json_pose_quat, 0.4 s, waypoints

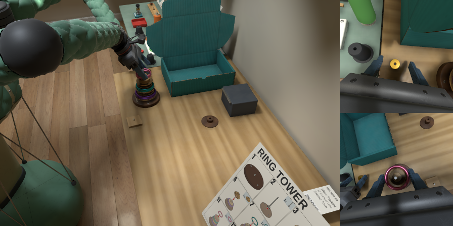R 660 263 147, 47 17 -87, 33 -94 0, 65. L 619 463 35, 57 15 -81, 26 -97 0, 70. Base. Camera 963 -679 816, -15 72 -68, 98 18 -2
{"right": {"position": [0.660, 0.263, 0.147], "rotation": [0.044, -0.952, -0.162, -0.255], "gripper": 0.065}, "left": {"position": [0.619, 0.463, 0.035], "rotation": [0.040, -0.943, -0.124, -0.305], "gripper": 0.070}, "base": [0.000, 0.000, 0.000]}

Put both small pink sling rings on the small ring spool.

{"right": {"position": [0.660, 0.263, 0.132], "gripper": 0.055}}
